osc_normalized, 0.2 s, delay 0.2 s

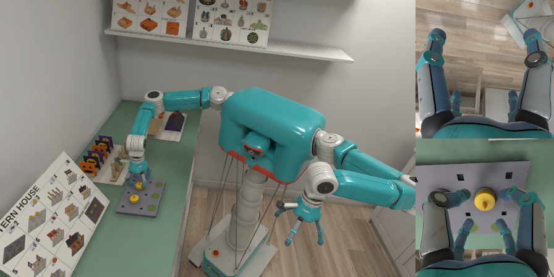R 490 -349 62, 1 0 -100, -98 19 -1, 58, tips 0 -36 123, 36 0 123, 0 36 123, -36 0 123. L 385 327 265, 0 0 -100, 0 -100 0, 126, tips 0 73 123, 73 0 123, 0 -73 123, -73 0 123. Base. Camera 996 384 934, -66 -48 -58, -64 76 10

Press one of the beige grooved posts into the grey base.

[0.000, 0.000, 0.000, 0.000, 0.000, 0.000, 0.07, 0.000, 0.000, 0.000, 0.000, 0.000, 0.000, 0.000, 0.000, 0.000, 0.000, 0.000, 0.000, 0.000, 0.000, 0.000, 0.000, 0.000, 0.000, -1.00, 0.000, 0.000, 0.000, 0.000, 0.000, 0.000, 0.000, 0.000, 0.000, 0.000, 0.000, 0.000, 0.000, 0.000, 0.000]
